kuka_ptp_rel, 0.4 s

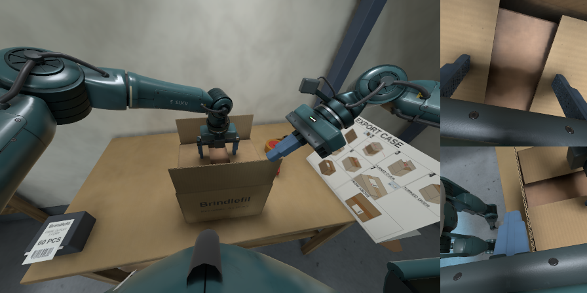R joints 108 72 -96 124 -48 63 -48, 346 -145 359, -4 71 -71, 100 7 1, 0. L joints 107 3 -116 78 -74 68 74, 506 -26 224, 13 0 -99, 8 -100 1, 110. Torso joints 482. Base. Head -4 41. Camera 112 -6 599, 75 -5 -66, -7 -100 0

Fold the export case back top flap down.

R: PTP_REL {A1 -4.95, A2 -0.04, A3 -3.93, A4 1.91, A5 -4.97, A6 -6.10, A7 -2.61}
R: GRIP(0.1)
L: PTP_REL {A1 -0.02, A2 0.02, A3 -0.03, A4 0.08, A5 -0.05, A6 -0.07, A7 0.07}
